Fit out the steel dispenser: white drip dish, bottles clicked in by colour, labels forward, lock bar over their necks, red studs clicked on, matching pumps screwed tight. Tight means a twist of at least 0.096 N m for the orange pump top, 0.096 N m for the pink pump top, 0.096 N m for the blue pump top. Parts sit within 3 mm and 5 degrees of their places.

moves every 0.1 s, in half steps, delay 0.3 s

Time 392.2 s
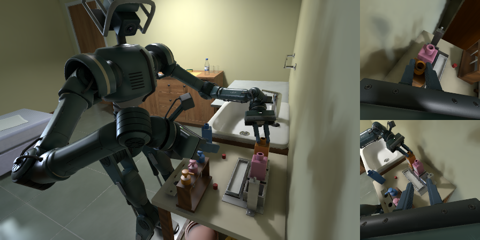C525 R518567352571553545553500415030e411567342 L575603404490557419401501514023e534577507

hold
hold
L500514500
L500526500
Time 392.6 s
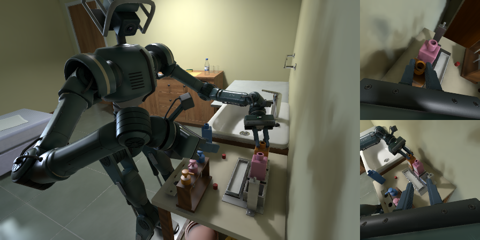C525 R518566352571553545553500415030e411567342 L575605404490557419401502514023e534577507

L500538500
L499548501
L500550503
hold
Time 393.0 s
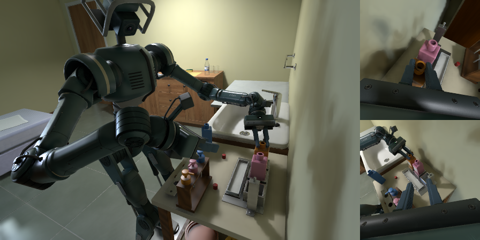C525 R517566353572553545553500415030e411567342 L575605403490556418401502514023e534577507

hold
L499534501
L499520501
L499508501
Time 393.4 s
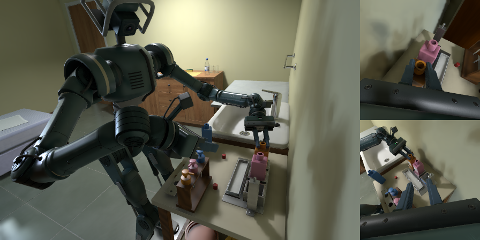C525 R517566353572553545553500415030e411567342 L575605404489554417401501514023e533578507

L499496501
L497494500
L497492500
hold
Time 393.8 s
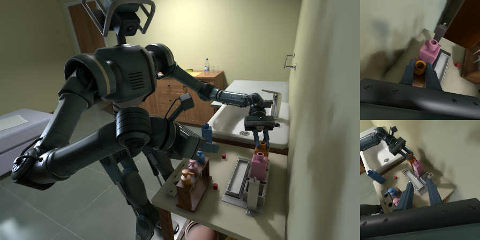C525 R518567352571553545553500415030e411567342 L575605404490556418401501513023e534578507

hold
L497494500500500497519
hold
hold
hold
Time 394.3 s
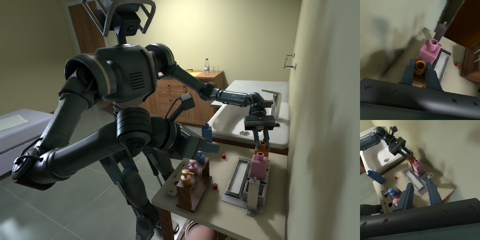C525 R518567352571553545553500415030e411567342 L575605404490557419401501513023e534577507

hold
hold
hold
hold
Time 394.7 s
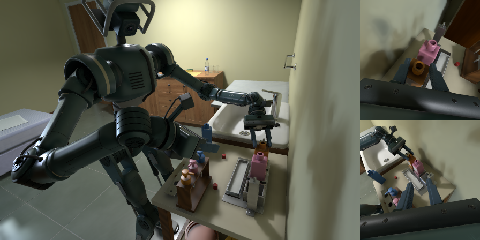C525 R518567352571553545553500415030e411567342 L575604404490557419401502513042e534577508

R501508531499496501514 L502472520
R504518567499492501500 L501444540500498500500
R504522591499490501500 L499432561499494501500e503492562
R504524599499488501500 L492434575499492501500
R505524604500488500500 L489436580499490501500
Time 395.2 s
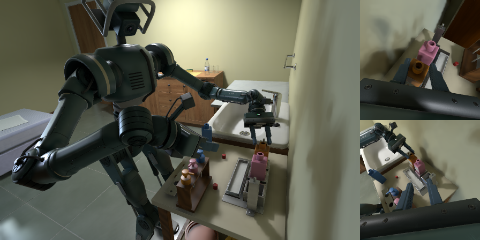C525 R518568359570554547556500417039e411568342 L575598408491557418401502512042e535576512

R505526604501488501500 L489436583496490501500
R505526604500488503500 L488438584496492501500
R505526604499488501500 L488438584499492501500
R507524602499488501500e540536526 L486438583499490501500
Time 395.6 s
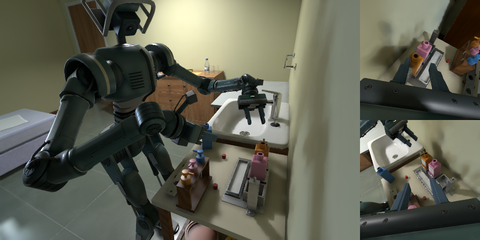C525 R519574382565555553563500422044e415573345 L573584425497556417400502505042e534573530

R505526604499488501500e544538530 L488442579496492501500
R505526604499488501500e544536533 L490454563497494500500
R505526601500488500500 L494466544499496501500
R505526601500488500500 L498482521499498501500
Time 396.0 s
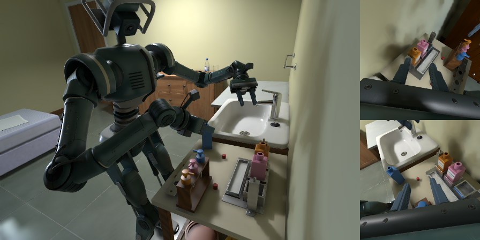C525 R520578401560556557569500428044e421578348 L570572441502554416400502499042e531568544

R505528601499488501500
R507528602499488501500
R508528601500488503500 L500500500
R507530597499488501500
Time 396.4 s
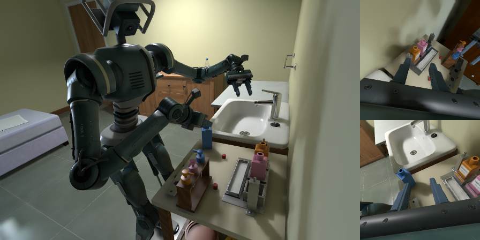C525 R521584424554557562575499434044e431586357 L569566449504553415400501496042e528564554

R507532591499488501500
R507532570500492500500
R507528543500496500500
R503518519500498500500 L500500500
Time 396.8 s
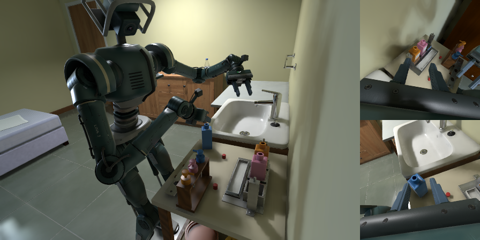C525 R523591446548558566581499442044e442592368 L569566449504553415400501496042e528564554

hold
hold
hold
hold
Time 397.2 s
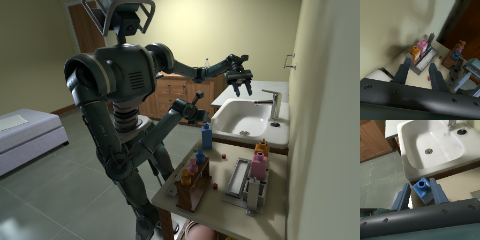C525 R524596454546558567583499444044e445594374 L569566449504553415400501496042e528564554

R507522510
R516542521500500497500
R516548523
R512542519
R507524510
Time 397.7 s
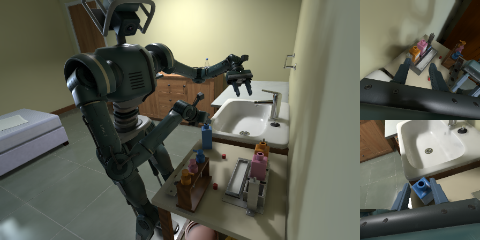C525 R526600456546558567583499444044e445596376 L569566449504553415400501496042e528564554

R503508503
hold
hold
R500500500500500500470
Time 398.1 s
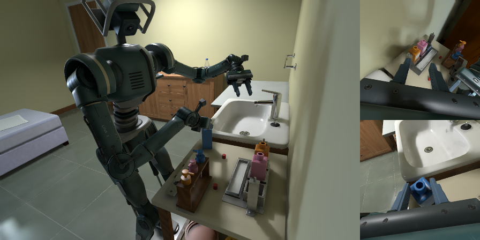C525 R528606459546558567583498444044e444597379 L569566449504553415400501496042e528564554

hold
hold
hold
hold
hold
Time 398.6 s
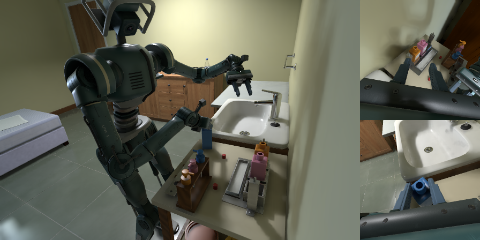C525 R528606459546557567583498444028e445597379 L569566449504553415400501496042e528564554

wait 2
R500468497500502500500
R503434492500506500500
R511410476500508500500e530484494
R516406458500508500500
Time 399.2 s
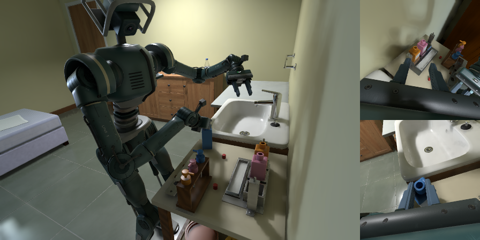C525 R528606459546557567583499444024e445597379 L569566449504553415400501496042e528564554

R521412443501510499500
R524422432501510499500
R526430425501510499500
R529438419500510500500
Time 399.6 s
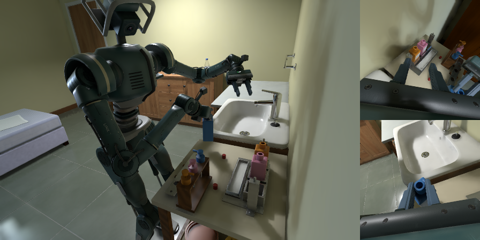C525 R529589454549558565580499440024e451593377 L569566449504553415400501496042e528564554

R532448414500510500500
R534454409500510500500
R532460408500510497500
R532466405500510497500
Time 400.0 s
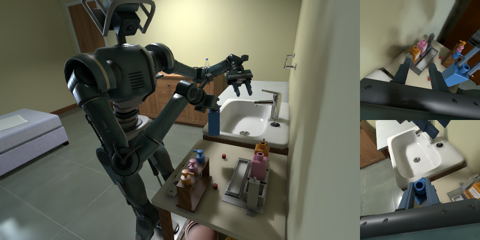C525 R535574438554558561575499434024e455586369 L569566449504553415400501496042e528564554

R534476404500510500500e497480476
R534482401500510500500
R536492400500510500500
R534502401500512500500
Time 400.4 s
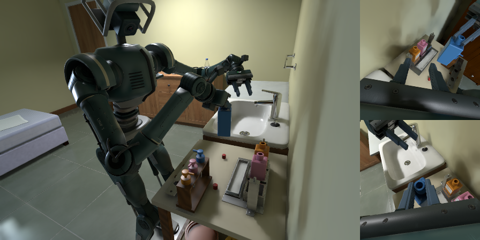C525 R542566417559558557570499429024e455579361 L569566449504553415400501496042e528564554

R534518404500512500500
R532532408500510500500
R529554416500510500500
R524570429499510499500
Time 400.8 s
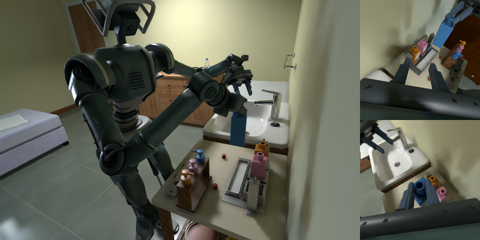C525 R550564396562558552564500423024e454574356 L569566449504553415400501496042e528564554

R516584450500510500500
R511588468500510500500e484532518
R506574486500508500500
R502552496
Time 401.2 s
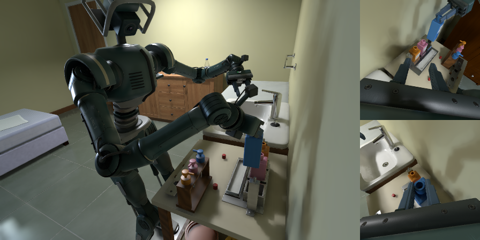C525 R557577376567558547558499418024e451576355 L569566449504553415400501496042e528564554

R499528499499502501500
hold
hold
R499498501
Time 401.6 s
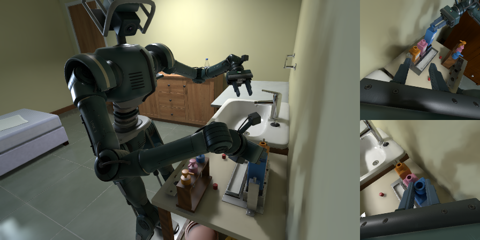C525 R558591373569558544554499416024e449580358 L569566449504553415400501496042e528564554

hold
hold
R500498500501500499500
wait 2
R500504500
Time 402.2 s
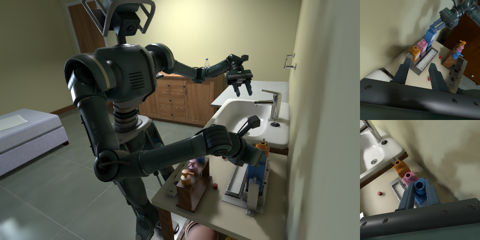C525 R558592373569559543554499416024e448581358 L569566449504553415400501496042e528564554

R499512501500500497500
R499530501
R500544500
R500552500
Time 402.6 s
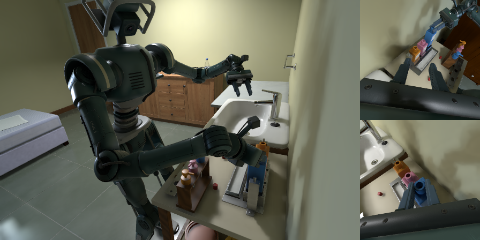C525 R558593373569558544554499416024e448581358 L569566449504553415400501496042e528564554

R500548500
R499528501
R499508501
hold
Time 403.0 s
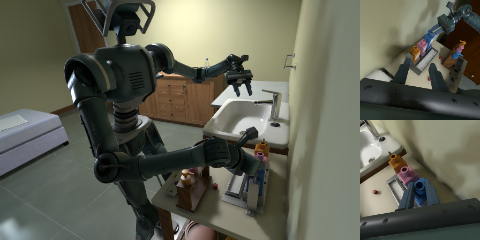C525 R558601373570557544554499416024e447584360 L569566449504553415400501496042e528564554

hold
R500516500
R500526500
R500538500499500501500
R500548500
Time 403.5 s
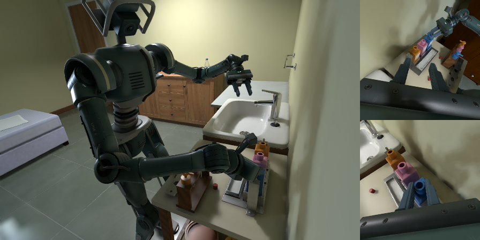C525 R558605373570557544554498416024e446585361 L569566449504553415400501496042e528564554

R499550501
hold
hold
R500536500
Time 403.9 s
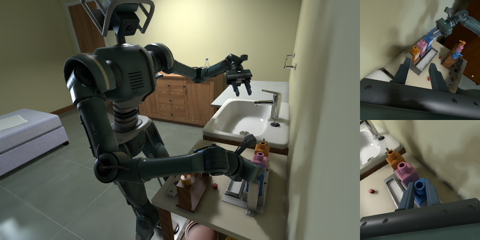C525 R558605373571554545554498416024e446585362 L568566449504553415400502496042e528564554

R500522500
R500508500
R500496500
R500494500
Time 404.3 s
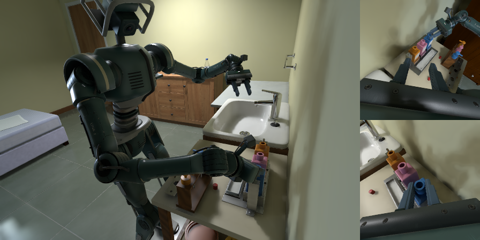C525 R558605373571554544554498416024e446585362 L568566449504553415400501496042e528564554

hold
R500492500
hold
R500494500499500501519
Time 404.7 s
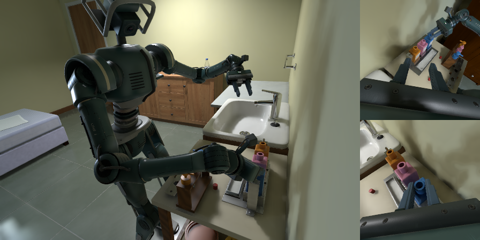C525 R558605373570557544554499416024e446585361 L569566449504553415400501496042e528564554

hold
hold
hold
hold
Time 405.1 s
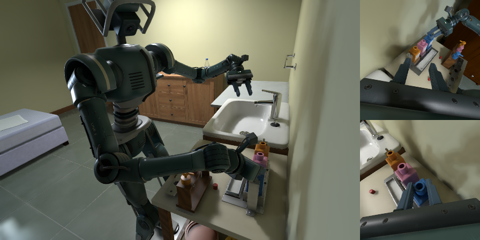C525 R559604373570557543553498416037e447584361 L569566449504553415400501496042e528564554

hold
hold
R483474491 L474506489503504500514
R467446482e474494480 L443514476504508499500
R446432471501500499500 L422524465506512500500
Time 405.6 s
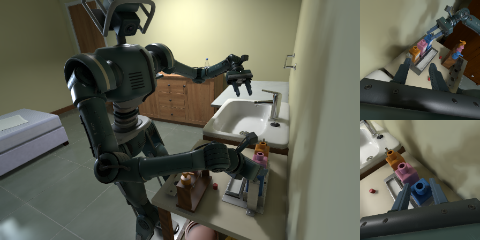C525 R558604373570557543554499416043e447584361 L569566449504553415400501496042e528564554

R432434467 L415532464506514500500
R427436464501500499500 L414540462506516500500
R425436463503498497500 L414544462506516500500
R424438461503498497500 L414546462506516500500
